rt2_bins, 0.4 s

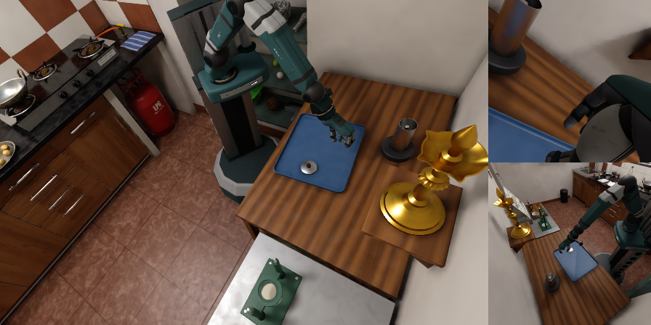R 599 259 143, 0 0 -100, 91 41 0, 20, tips 15 22 124, 15 72 125, 7 44 74. Base. Camera 1083 -164 963, -58 6 -81, 38 90 -20

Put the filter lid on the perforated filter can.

0 110 66 85 128 128 105 202 128 128 128 128 128 128 128 128 128 128 128 128
